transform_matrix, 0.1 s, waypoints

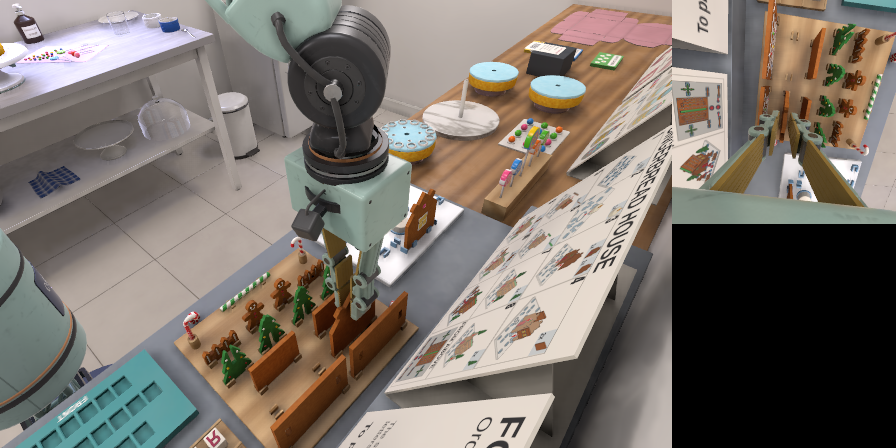R 447 -629 1012, 0 0 -100, 1 100 0, 18. Base. Camera 178 -880 1494, 52 53 -67, 67 -74 -6
matrix: -1.000 0.011 -0.002 0.447 0.011 1.000 0.003 -0.629 0.002 0.003 -1.000 1.012; gripper: 0.018
base: 0.000 0.000 0.000

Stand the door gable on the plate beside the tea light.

matrix: -1.000 0.011 0.001 0.447 0.011 1.000 -0.002 -0.628 -0.001 -0.002 -1.000 1.011
